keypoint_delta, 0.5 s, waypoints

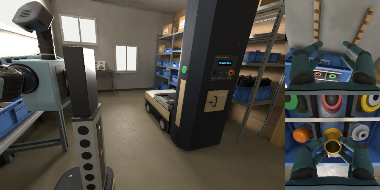R -1010 284 849, 0 100 0, -95 0 -32, 24, tips 19 -19 130, 19 21 131, -19 18 130, -19 -17 130. L -854 229 207, 0 100 0, -87 0 -49, 47, tips 19 32 131, 19 -32 131, -19 -31 131, -19 32 130. Base. Camera 1220, 1 30 95, 100 -3 0

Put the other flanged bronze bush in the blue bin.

R500569502486500496514500505t499521491i501467483m501470484r501529485 B500500500
